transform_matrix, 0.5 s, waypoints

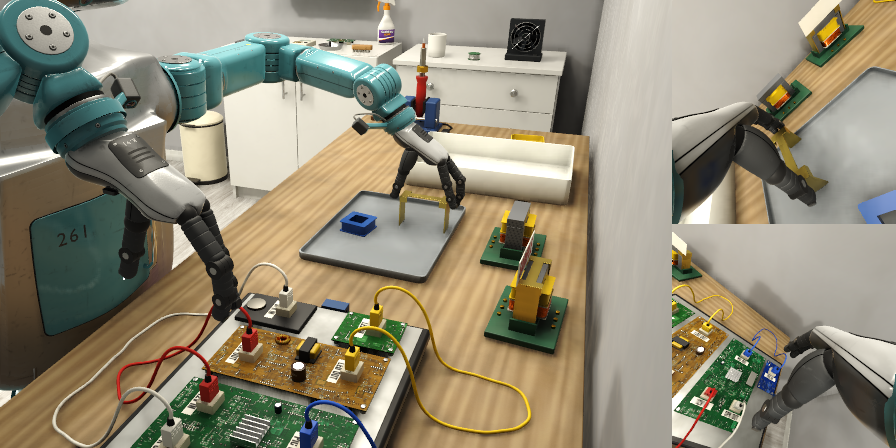R 488 -172 235, 0 0 -100, 100 0 0, 96, tips 15 -12 123, 21 106 124, 4 106 125. L 465 495 67, 0 0 -100, -99 -11 0, 96, tips 15 11 123, 21 -103 125, 5 -105 125. Base. Camera 848 -512 516, -45 79 -43, 87 49 0
right matrix: 0.000 1.000 -0.001 0.488 1.000 0.000 0.000 -0.172 0.000 -0.001 -1.000 0.235; gripper: 0.096; thumb: 0.015 -0.012 0.123; index: 0.021 0.106 0.124; middle: 0.004 0.106 0.125
left matrix: 0.108 -0.994 0.001 0.465 -0.994 -0.108 0.003 0.495 -0.003 -0.002 -1.000 0.067; gripper: 0.096; thumb: 0.015 0.011 0.123; index: 0.021 -0.103 0.125; middle: 0.005 -0.105 0.125
base: 0.000 0.000 0.000

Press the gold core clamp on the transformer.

right matrix: 0.000 1.000 0.000 0.488 1.000 0.000 -0.001 -0.172 -0.001 0.000 -1.000 0.235
left matrix: 0.105 -0.994 0.004 0.465 -0.994 -0.105 0.004 0.496 -0.003 -0.004 -1.000 0.061; gripper: 0.073; thumb: 0.016 -0.017 0.127; index: 0.020 -0.085 0.128; middle: 0.004 -0.094 0.126
